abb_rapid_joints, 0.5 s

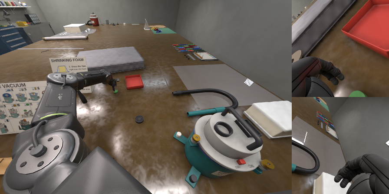R joints 140 73 -123 104 90 -53 20, 549 -344 354, 25 5 -97, 95 20 25, 32, tips 12 17 105, 20 62 105, 5 61 105, -8 34 55, -18 33 50. L joints 87 71 -114 57 80 -34 39, 534 647 50, 0 0 -100, -77 -64 0, 58, tips 13 -4 105, 20 -74 106, 5 -74 105, -9 -33 56, -18 -32 50. Torso joints 754. Base. Head 34 43. Camera 122 46 569, 61 40 -68, 55 -83 0
T_ROB_R: MoveAbsJ [140.4,73.4,-122.6,104.3,90.3,-53.0,20.5], vmax, fine, tool0;
T_ROB_R: g_MoveTo 31.7;
T_ROB_R: Set_thumb [12.2,17.2,104.6];
T_ROB_R: Set_index [20.3,61.6,105.0];
T_ROB_R: Set_middle [5.4,61.4,104.9];
T_ROB_R: Set_ring [-8.4,33.7,55.4];
T_ROB_R: Set_little [-17.8,32.6,50.1];
T_ROB_L: MoveAbsJ [87.1,70.6,-114.5,56.9,80.3,-34.3,39.4], vmax, fine, tool0;
T_ROB_L: g_MoveTo 57.6;
T_ROB_L: Set_thumb [12.7,-3.9,104.7];
T_ROB_L: Set_index [20.3,-73.8,105.5];
T_ROB_L: Set_middle [5.3,-74.5,105.3];
T_ROB_L: Set_ring [-8.7,-33.4,55.8];
T_ROB_L: Set_little [-18.1,-32.3,49.8];
Set_torso [753.6];
Set_base [0.0,0.0,0.0];
Set_head [33.6,43.0];

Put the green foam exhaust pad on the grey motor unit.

T_ROB_R: g_MoveTo 32.3;
T_ROB_R: Set_thumb [12.3,17.2,104.6];
T_ROB_R: Set_index [20.2,62.2,105.0];
T_ROB_R: Set_ring [-8.4,33.7,54.8];
T_ROB_R: Set_little [-17.5,32.6,49.8];
T_ROB_L: MoveAbsJ [81.5,68.2,-114.3,53.8,81.7,-29.5,40.3], vmax, fine, tool0;
T_ROB_L: g_MoveTo 57.5;
T_ROB_L: Set_index [20.3,-74.0,105.5];
T_ROB_L: Set_middle [5.3,-74.6,105.4];
T_ROB_L: Set_ring [-8.7,-33.3,55.9];
T_ROB_L: Set_little [-17.8,-32.4,49.8];
Set_base [0.0,-0.1,0.0];
Set_head [33.5,43.0];
